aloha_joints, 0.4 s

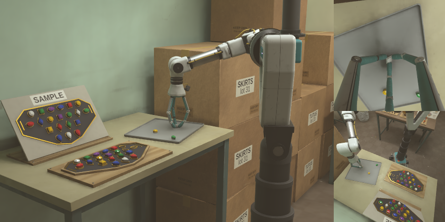R joints 70 90 -88 100 86 -72 -105, 404 -628 17, 0 0 -100, -43 90 0, 16, tips 0 -15 200, 11 7 199, -13 8 200. Torso joints 387. Base. Camera 156 1377 569, 14 -96 -23, -99 -15 0
[1.225, 1.578, -1.531, 1.754, 1.505, -1.249, -1.832, 0.09, 0.000, -0.015, 0.200, 0.011, 0.007, 0.199, -0.013, 0.008, 0.200, 0.387, 0.000, 0.000, 0.000]

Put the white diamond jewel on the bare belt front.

[1.246, 1.592, -1.504, 1.775, 1.514, -1.297, -1.818, 0.00, 0.000, -0.009, 0.198, 0.006, 0.003, 0.198, -0.007, 0.003, 0.197, 0.387, 0.000, 0.000, 0.000]
